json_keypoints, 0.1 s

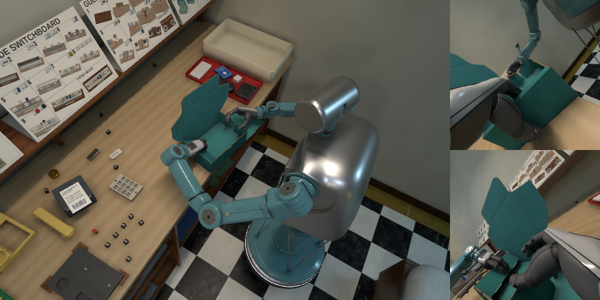R 487 -108 884, 3 100 -8, 99 -2 11, 50, tips 15 14 125, 21 79 126, 4 79 125. L 549 103 837, 4 -30 -95, 17 94 -29, 62, tips 15 -9 125, 21 -85 125, 4 -87 125. Base. Camera 121 792 2017, 23 -53 -81, -86 -50 8
{"right": {"points": [483.5, -228.0, 893.3, 452.2, -107.7, 880.3, 522.1, -109.2, 888.2], "thumb": [15.2, 13.9, 124.7], "index": [20.7, 79.4, 125.9], "middle": [4.3, 79.2, 124.9]}, "left": {"points": [544.2, 138.6, 951.9, 555.8, 141.3, 825.7, 541.9, 64.1, 849.3], "thumb": [15.0, -9.4, 125.1], "index": [20.9, -85.2, 125.4], "middle": [4.2, -87.4, 125.3]}, "base": [0.0, 0.0, 0.000]}

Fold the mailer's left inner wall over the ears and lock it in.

{"right": {"points": [482.5, -226.9, 879.6, 444.3, -106.3, 866.7, 527.6, -108.1, 875.4], "thumb": [-0.9, 1.5, 121.6], "index": [20.7, 79.3, 126.0], "middle": [1.3, 81.6, 124.8]}, "left": {"points": [545.5, 133.9, 947.5, 557.4, 141.0, 822.5, 544.4, 68.5, 840.0], "thumb": [15.0, -12.5, 125.1], "index": [20.9, -80.2, 125.4], "middle": [4.2, -84.4, 125.3]}}
